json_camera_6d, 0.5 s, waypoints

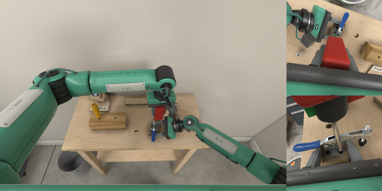R 55 189 771, -86 26 44, 10 -76 65, 56. L 71 74 653, -2 64 77, -99 10 -10, 42. Base. Head 0 50. Camera 731, 0 -64 -77
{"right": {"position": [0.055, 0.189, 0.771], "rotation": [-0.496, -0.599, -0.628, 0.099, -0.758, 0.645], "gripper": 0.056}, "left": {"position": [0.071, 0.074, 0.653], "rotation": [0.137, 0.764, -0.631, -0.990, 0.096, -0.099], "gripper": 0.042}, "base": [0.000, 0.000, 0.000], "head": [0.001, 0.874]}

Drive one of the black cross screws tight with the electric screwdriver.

{"right": {"position": [0.054, 0.189, 0.771], "rotation": [-0.501, -0.586, -0.637, 0.080, -0.764, 0.640], "gripper": 0.046}, "left": {"position": [0.072, 0.073, 0.653], "rotation": [0.142, 0.761, -0.634, -0.990, 0.103, -0.098], "gripper": 0.032}, "base": [0.000, 0.000, 0.000], "head": [0.001, 0.873]}
